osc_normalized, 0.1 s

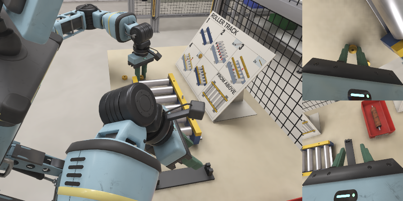R 555 -205 175, 64 7 -76, 11 -99 0, 46. L 478 341 13, -1 0 -100, -80 -60 1, 25. Base. Camera 425 -473 564, 10 76 -65, 99 -10 4

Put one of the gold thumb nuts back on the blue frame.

[0.000, 0.000, 0.000, 0.000, 0.000, 0.000, 0.17, 0.000, 0.000, 0.062, 0.000, 0.000, 0.042, 0.73, 0.000, 0.000, 0.000]
